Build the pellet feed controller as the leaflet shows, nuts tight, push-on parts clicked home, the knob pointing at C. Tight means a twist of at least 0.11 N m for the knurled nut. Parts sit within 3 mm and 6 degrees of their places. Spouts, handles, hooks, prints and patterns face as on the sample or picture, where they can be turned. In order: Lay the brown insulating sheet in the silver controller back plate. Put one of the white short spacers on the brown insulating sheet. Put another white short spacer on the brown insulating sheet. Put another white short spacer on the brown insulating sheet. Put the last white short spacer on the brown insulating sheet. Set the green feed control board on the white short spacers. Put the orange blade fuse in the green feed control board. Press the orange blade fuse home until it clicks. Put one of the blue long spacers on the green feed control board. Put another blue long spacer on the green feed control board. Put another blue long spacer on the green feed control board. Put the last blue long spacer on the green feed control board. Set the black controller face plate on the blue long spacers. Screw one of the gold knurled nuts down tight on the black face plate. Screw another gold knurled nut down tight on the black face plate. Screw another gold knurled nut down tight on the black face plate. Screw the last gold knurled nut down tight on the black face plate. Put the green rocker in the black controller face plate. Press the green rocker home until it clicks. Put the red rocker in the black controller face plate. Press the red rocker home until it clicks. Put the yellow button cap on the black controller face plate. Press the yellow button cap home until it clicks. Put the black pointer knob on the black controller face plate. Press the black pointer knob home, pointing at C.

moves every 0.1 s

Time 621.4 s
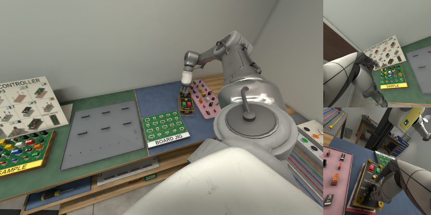C549 R544639405499600495472495404018t515527634i516575636m507547580r489543571e569548363 L351555274500600500563500423104t509510633i525388635m506387635r489387631e355553180 E461548

R498490498499500501500
R495487496498500501500
R491486493
R485486491
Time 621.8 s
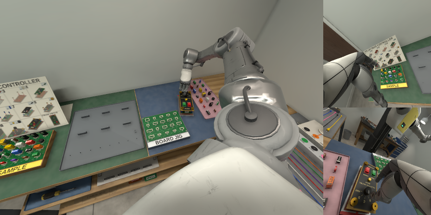C549 R541634403498600494472493404018t515527634i516575636m507547580r489543571e569545363 L351555274500600500563500423104t509510633i525388635m506387635r489387631e355553180 E461548

R486490491
R492495494
hold
R501499499
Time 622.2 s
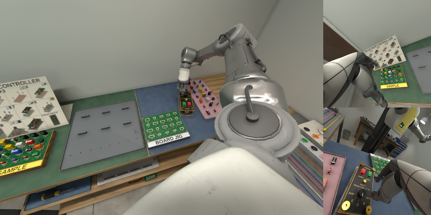C549 R538632402498600494472493404018t515527634i516575636m507547580r489543571e570542362 L351555274500600500563500423104t509510633i525388635m506387635r489387631e355553180 E461548

hold
hold
R511499504501500500500
R519501508502500499500
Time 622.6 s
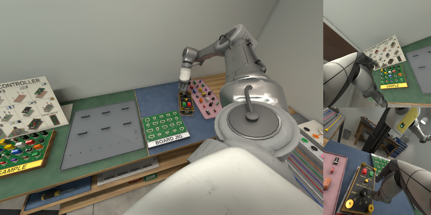C549 R541632403498600494472494404018t515527634i516575636m507547580r489543571e570543362 L351555274500600500563500423104t509510633i525388635m506387635r489387631e355553180 E461548

R516509506502500499500
R507516502
R502517500501500500500
R500514499
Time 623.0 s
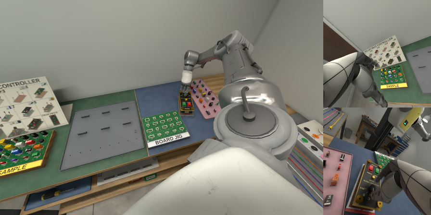C549 R544639405499600496472495404018t515527634i516575636m507547580r489543571e570547362 L351555274500600500563500423104t509510633i525388635m506387635r489387631e355553180 E461548

R501511498
R500507498
R500503498
hold
